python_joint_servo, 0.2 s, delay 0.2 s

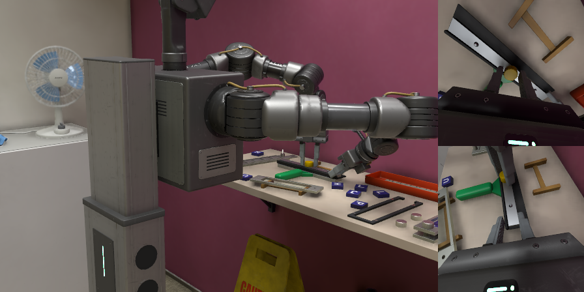R joints 90 43 -103 94 -34 27 -118, 570 -138 31, 2 77 -64, 100 -2 0, 30. L joints 105 -10 -114 64 -72 25 12, 576 -21 40, 0 0 -100, 46 -89 0, 34. Torso joints 658. Base. Camera -714 -1080 468, 63 74 -22, 76 -65 0
right.servo_j([1.562, 0.750, -1.790, 1.638, -0.595, 0.475, -2.052])
right.gripper.move(0.030)
left.servo_j([1.841, -0.174, -1.993, 1.111, -1.263, 0.443, 0.202])
left.gripper.move(0.034)
torso.move(0.658)
base.move(0.000, 0.000, 0.000)

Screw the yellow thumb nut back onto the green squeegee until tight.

right.servo_j([1.562, 0.747, -1.791, 1.635, -0.597, 0.476, -2.051])
left.servo_j([1.840, -0.175, -1.994, 1.108, -1.263, 0.444, 0.199])
left.gripper.move(0.000)
